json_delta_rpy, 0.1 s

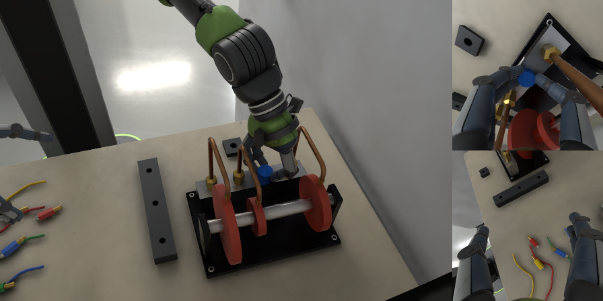R 522 -37 141, 26 63 -73, 87 -48 -11, 126, tips 0 -75 146, 12 74 147, -12 74 147. L 619 353 67, 0 0 -100, 92 39 0, 19, tips 0 19 143, 12 -15 145, -12 -18 146. Base. Camera 1001 99 658, -59 26 -76, 40 92 1

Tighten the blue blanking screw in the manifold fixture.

{"left": {"position": {"x": -0.3, "y": 0.8, "z": 0.9}, "grip": 0.03, "thumb": {"thumb_x": 0.0, "thumb_y": 10.2, "thumb_z": 5.1}, "index": {"index_x": 0.0, "index_y": -8.5, "index_z": 3.7}, "middle": {"middle_x": 0.0, "middle_y": -8.7, "middle_z": 3.7}}}
